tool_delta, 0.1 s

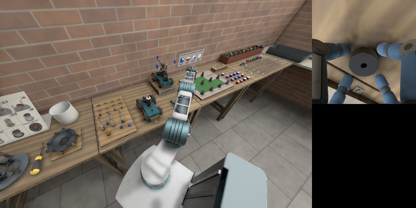R 292 682 792, 4 100 8, -37 -6 93, 68, tips 0 -44 157, 44 0 158, 0 43 157, -44 0 157. Base. Head -54 46. Camera 1558, 0 72 69, 100 0 0

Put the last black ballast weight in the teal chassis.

R500500505500500500501t500499500i500500500m500500500r499500500 B500500500
